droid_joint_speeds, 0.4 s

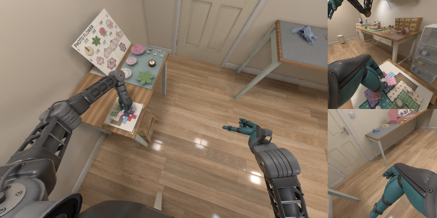R joints -10 44 -2 141 25 -79 107, 452 -247 1047, 40 60 -69, 60 -74 -30, 96, tips 15 -12 123, 21 106 124, 4 106 125, -13 107 122. L joints 45 41 -58 54 94 -106 -95, 419 363 844, -47 19 -86, 39 92 -1, 3, tips 16 -34 124, 16 -59 126, 7 -44 68, -10 -42 60. Torso joints 596. Base. Camera 215 17 1575, 37 12 -92, 30 -95 0

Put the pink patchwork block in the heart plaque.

[0.00, 0.00, 0.00, 0.00, -0.01, 0.01, 0.00, 0.00, 0.000, 0.000, 0.000, 0.000, 0.000, 0.000, 0.000, 0.000, 0.000, 0.000, 0.000, 0.000, -0.02, 0.11, -0.21, 0.39, -0.20, -0.12, -0.33, 1.00, 0.000, 0.000, 0.000, 0.000, 0.000, 0.000, 0.000, 0.000, 0.000, 0.000, 0.000, 0.000, 0.002, 0.000, 0.000, 0.000]
